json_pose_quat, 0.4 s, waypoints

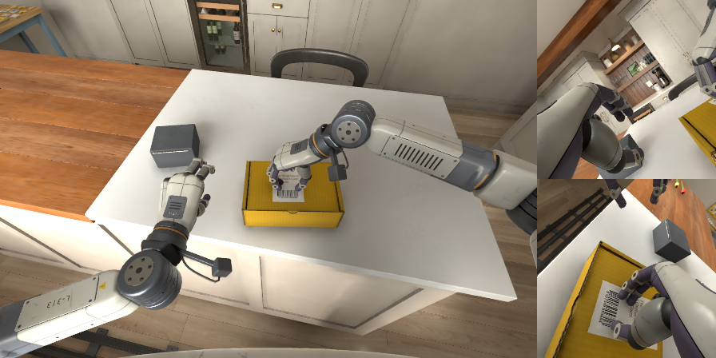R 495 -49 93, 0 0 -100, 21 98 0, 30, tips 15 24 124, 24 69 125, 6 68 125, -10 40 66, -22 39 60. L 454 134 151, 76 -10 -64, -64 8 -77, 46, tips 14 -16 125, 23 -77 125, 6 -78 125, -10 -40 66, -21 -39 59. Base. Head 0 52. Camera 123 1 592, 62 0 -79, 0 -100 0
{"right": {"position": [0.495, -0.049, 0.093], "rotation": [0.001, -0.104, -0.995, 0.002], "gripper": 0.030, "thumb": [0.015, 0.024, 0.124], "index": [0.024, 0.069, 0.125], "middle": [0.006, 0.068, 0.125], "ring": [-0.010, 0.040, 0.066], "little": [-0.022, 0.039, 0.060]}, "left": {"position": [0.454, 0.134, 0.151], "rotation": [0.278, -0.599, 0.679, -0.321], "gripper": 0.046, "thumb": [0.014, -0.016, 0.125], "index": [0.023, -0.077, 0.125], "middle": [0.006, -0.078, 0.125], "ring": [-0.010, -0.040, 0.066], "little": [-0.021, -0.039, 0.059]}, "base": [0.000, 0.000, 0.000], "head": [-0.001, 0.908]}

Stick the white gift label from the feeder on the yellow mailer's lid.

{"right": {"position": [0.472, -0.048, 0.095], "rotation": [0.002, -0.104, -0.995, 0.001], "gripper": 0.040, "thumb": [0.015, 0.019, 0.124], "index": [0.024, 0.074, 0.125], "middle": [0.006, 0.075, 0.125], "little": [-0.021, 0.039, 0.059]}, "left": {"position": [0.455, 0.133, 0.150], "rotation": [0.278, -0.600, 0.679, -0.320], "thumb": [0.015, -0.017, 0.125], "ring": [-0.010, -0.040, 0.065], "little": [-0.022, -0.039, 0.059]}}
